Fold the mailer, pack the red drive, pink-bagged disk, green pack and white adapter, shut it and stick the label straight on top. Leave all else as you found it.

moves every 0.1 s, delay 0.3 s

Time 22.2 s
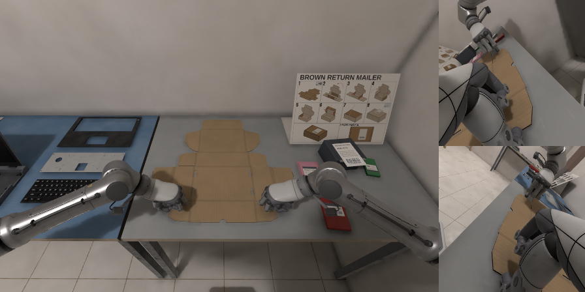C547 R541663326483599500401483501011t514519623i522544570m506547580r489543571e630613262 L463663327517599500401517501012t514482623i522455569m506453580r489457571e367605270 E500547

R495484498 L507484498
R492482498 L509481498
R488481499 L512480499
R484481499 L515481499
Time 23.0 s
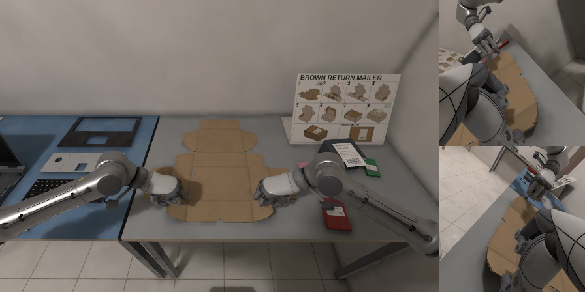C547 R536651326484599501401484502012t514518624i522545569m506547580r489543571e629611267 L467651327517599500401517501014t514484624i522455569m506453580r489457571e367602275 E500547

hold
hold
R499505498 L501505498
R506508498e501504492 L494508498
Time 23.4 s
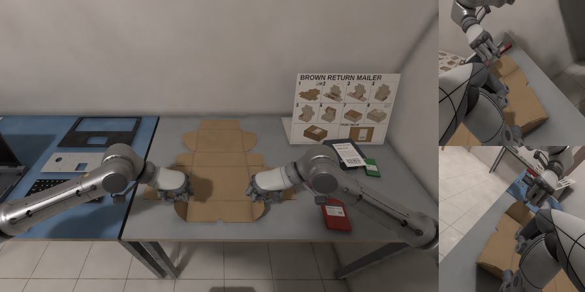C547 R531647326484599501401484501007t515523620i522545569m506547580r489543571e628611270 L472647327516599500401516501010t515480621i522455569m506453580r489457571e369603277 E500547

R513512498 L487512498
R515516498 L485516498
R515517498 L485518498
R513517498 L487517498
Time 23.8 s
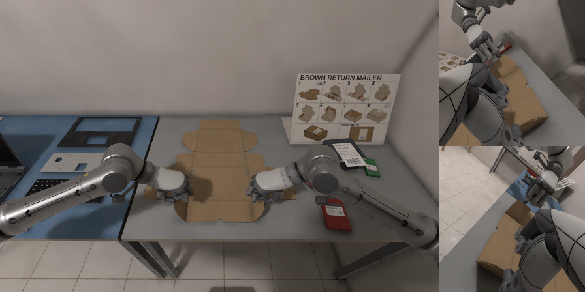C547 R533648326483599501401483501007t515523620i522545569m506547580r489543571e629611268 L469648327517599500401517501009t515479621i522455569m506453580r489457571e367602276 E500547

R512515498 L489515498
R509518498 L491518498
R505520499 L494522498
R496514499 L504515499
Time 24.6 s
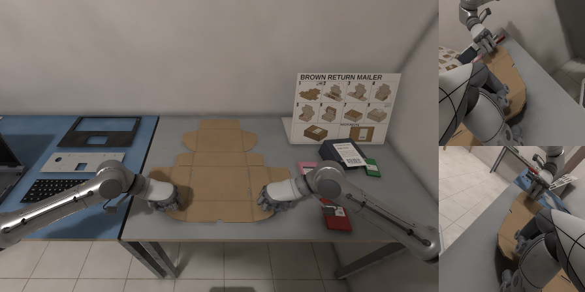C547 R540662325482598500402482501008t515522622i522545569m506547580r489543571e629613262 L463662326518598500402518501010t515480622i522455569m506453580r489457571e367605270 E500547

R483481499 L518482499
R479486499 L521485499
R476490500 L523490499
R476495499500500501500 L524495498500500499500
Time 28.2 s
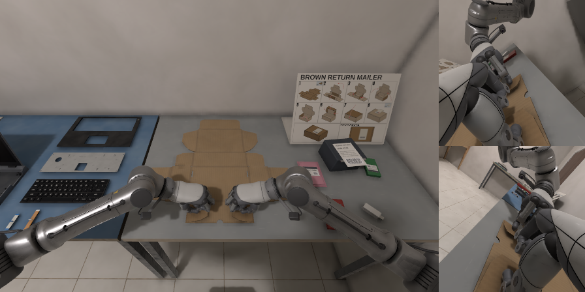C547 R513660324467594500406467501007t515523622i522545569m506547580r489543571e616624266 L489659324534594499406534500009t515479622i522455569m506453580r489457571e379616275 E500547

R523486503500500492500 L477486502500500508500
R527490504500500495500 L473490504500500505500
R533492513500500497500 L468492513500500503500
R537494524 L464493524
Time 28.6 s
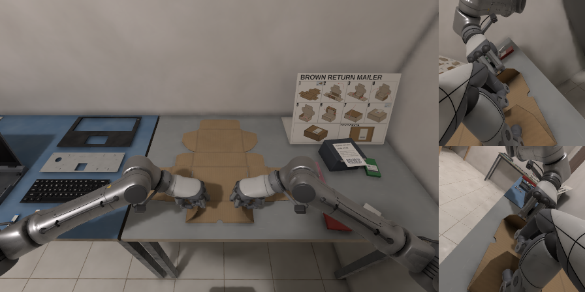C547 R520652325479598501402479501007t515523622i522545569m506547580r489543571e621618270 L482652325521598500402521501009t515479622i522455569m506453580r489457571e375610277 E500547

R534497531 L466495532
R528498535e501489515 L472497536
R518500541 L482500541
R508503545 L492503545
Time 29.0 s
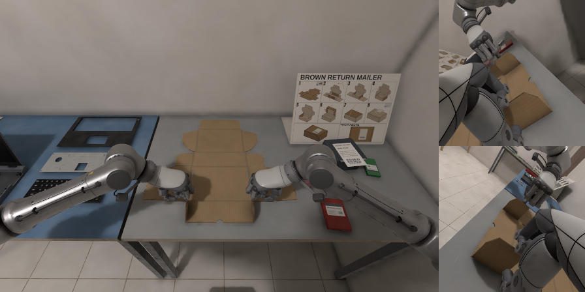C547 R535649333482598501402482501007t515523622i522545569m506547580r489543571e628609273 L467649333518598500402518501009t515479622i522455569m506453580r489457571e369600279 E500547

R505505548 L496505548
R505505548 L496505548
R504504547 L496504548
R504505546 L497505547
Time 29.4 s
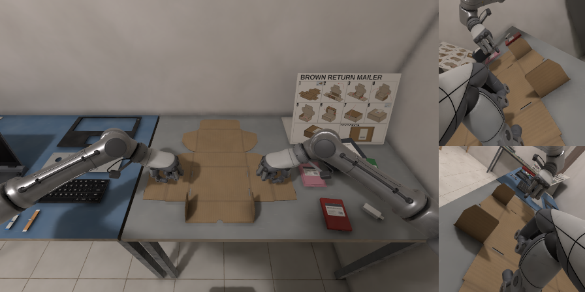C547 R542650352482598500402482501007t515523622i522545569m506547580r489543571e623607284 L461650352518598500402518501009t515479622i522455569m506453580r489457571e375599289 E500547

R502511545 L500511545
R499517540 L501516540
R498512523 L501512523
R499503506
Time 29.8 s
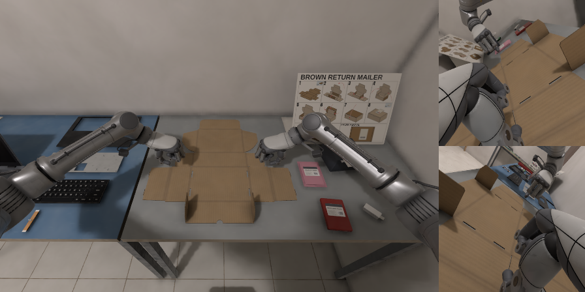C547 R544653373482598500402482501007t515523622i522545569m506547580r489543571e611604298 L459653374518598499402518501009t515479622i522455569m506453580r489457571e388599302 E500547

hold
hold
hold
hold
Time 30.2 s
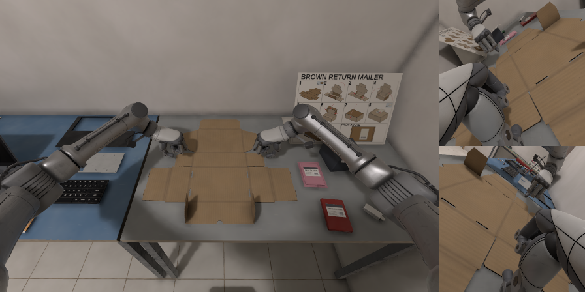C547 R544657381482598500402482501007t515523622i522545569m506547580r489543571e606604302 L460657382518598500402518501009t515479622i522455569m506453580r489457571e393599305 E500547

R500501501 L501500501
L501500501
hold
hold
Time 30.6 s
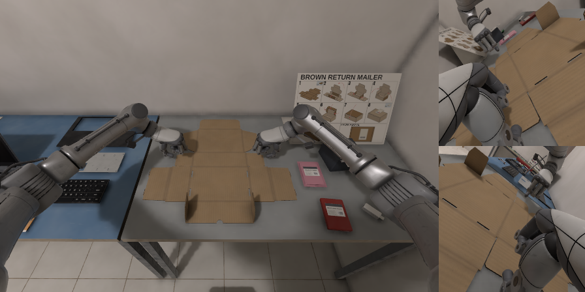C547 R544658381482598501402482501007t515523622i522545569m506547580r489543571e606604302 L460657382518598500402518501009t515479622i522455569m506453580r489457571e393599306 E500547

hold
R500506498 L500506499
R500513498 L500513499
R500513498 L500514499
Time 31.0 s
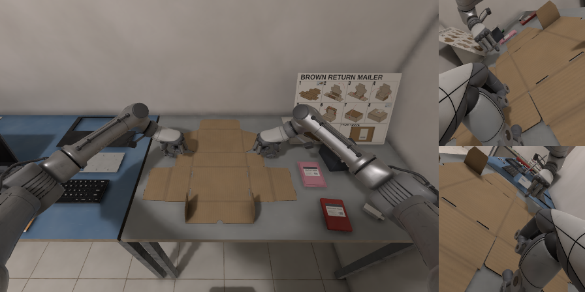C547 R544658382482598501402482501007t515523622i522545569m506547580r489543571e606604302 L460657383518598500402518501009t515479622i522455569m506453580r489457571e393599307 E500547

R500509499 L500509499500500500500
R500504499 L500504498
R499501499 L501501498
R495501499 L505501499
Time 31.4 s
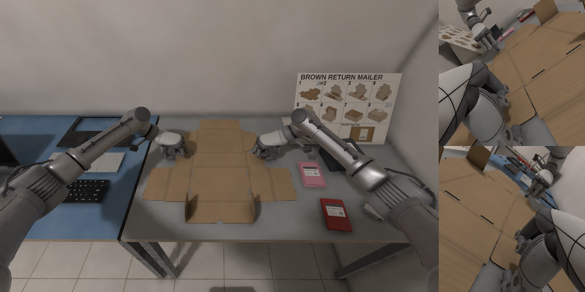C547 R544663381482598500402482501007t515523621i522545569m506547580r489543571e604606302 L460663383518598500402518501009t515479622i522455569m506453580r489457571e396601306 E500547

R492500499 L509501499
R491500499 L509501499
R493500499 L507500499
R494498499 L506498499
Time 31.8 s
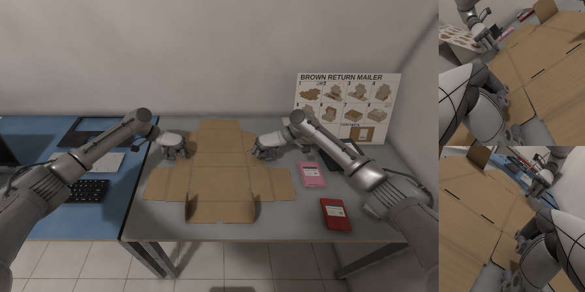C547 R542663382483598501402483501008t515522621i522545569m506547580r489543571e603606303 L462663383517598500402517501009t515479621i522455569m506453580r489457571e397601307 E500547

R495495499 L505495499
R495491500 L505491499
R495486499 L505486498
R493482498 L507482498
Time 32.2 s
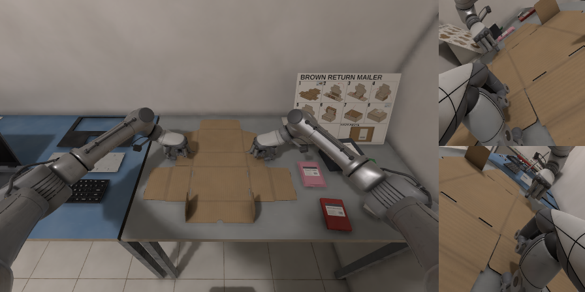C547 R541662382483599501401483501011t514519623i522545569m506547580r489543571e603606303 L463662383517599500401517501013t514483624i522455569m506453580r489457571e397601307 E500547

R490480498 L510480498
R486480498 L515480498
R482481499 L518482498e505492508
R478484499 L521484498
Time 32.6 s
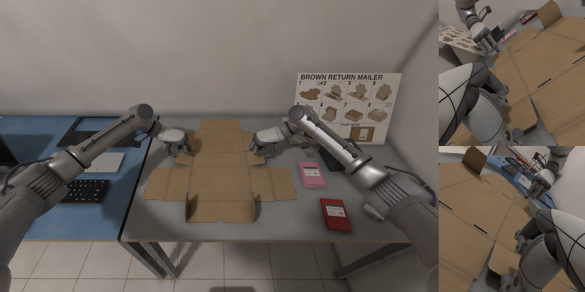C547 R540655382483599501401483502012t514518624i522545569m506547580r489543571e605604303 L464655383517599500401517501014t514484624i522455569m506453580r489457571e395599308 E500547

R478490499 L522489498
R485497498 L516497498
hold
hold
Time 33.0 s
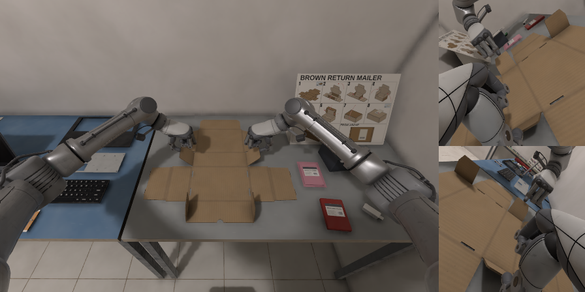C547 R533648383484599501401484501010t515520622i522545569m506547580r489543571e603602307 L471648384516599501401516501012t514482622i522455569m506453580r489457571e396596311 E500547

hold
hold
R505509498 L495509497
R513513498 L487514497
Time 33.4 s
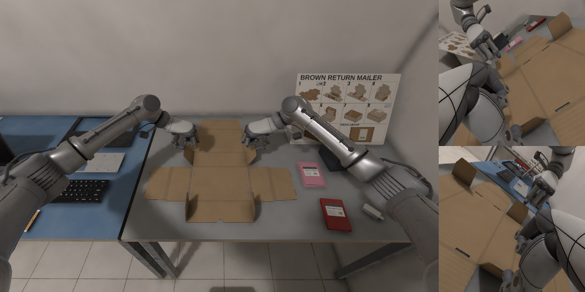C547 R532647382483599501401483501008t515522621i522545569m506547580r489543571e603602307 L472647383516599500401516501009t515479621i522455569m506453580r489457571e397596311 E500547

R516517497 L484518497
R514518497 L485518498
R513517498 L488517498
R511515498 L489516498
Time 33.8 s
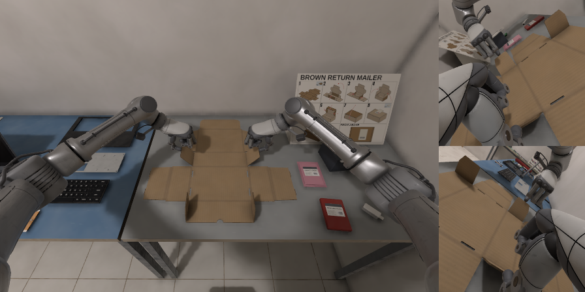C547 R537651382483599501401483501009t515521622i522545569m506547580r489543571e604603305 L467651383517599500401517501011t515481622i522455569m506453580r489457571e395597309 E500547

R509517498 L491518498
R505520498 L495521498
R495514499 L504514498
R487504499 L513504499
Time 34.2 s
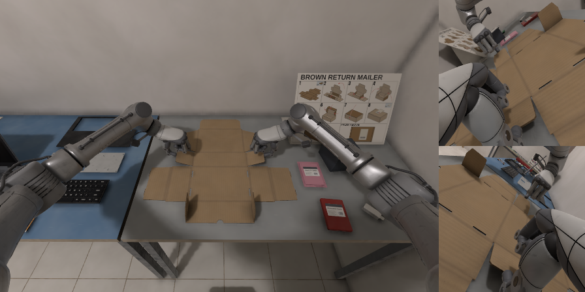C547 R542658381482598501402482501008t515522622i522545569m506547580r489543571e605605302 L462658383518598500402518501010t515480622i522455569m506453580r489457571e395600307 E500547

R486492499 L514492499
R488483499 L512484498
R486480499e498492508 L514481498
R482481499 L517481499
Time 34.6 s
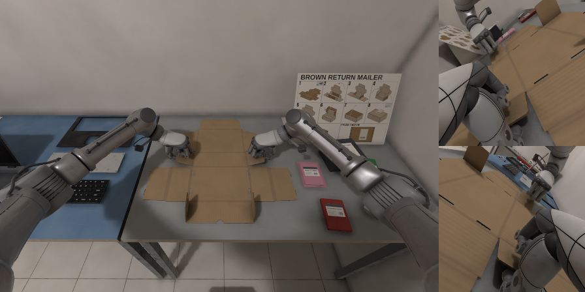C547 R538661381482598500402482501008t515522622i522545569m506547580r489543571e602607303 L466661382518598500402518501010t515480622i522455569m506453580r489457571e398601307 E500547

R479485499 L521485499
R477490499 L524489499
R476495499500500501500 L525494499500500499500e513499509
R477499500500500503500 L523499500500500497500e515501508
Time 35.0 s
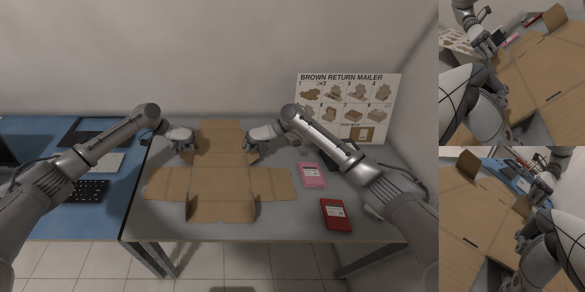C547 R530653382483598501402483501008t515522622i522545569m506547580r489543571e601604305 L473654382517598500402517501010t515480622i522455569m506453580r489457571e399599309 E500547

R480503501500500505500 L520504501500500495500
R482506502500500506500 L518507501500500494500
R486509501500500507500 L514509501500500493500
R489510501501500508500 L510509501501500492500
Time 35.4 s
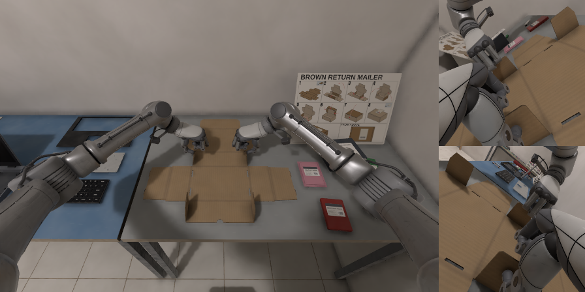C547 R520653382479598500402479501008t515522622i522545569m506547580r489543571e596606308 L484653383521598499402521501010t515480622i522455569m506453580r489457571e404600312 E500547

R493510501501500507500 L507510500501500493500
R496510499500500506500 L505510499500500494500
R498508498 L503508499
R498507499 L502507499
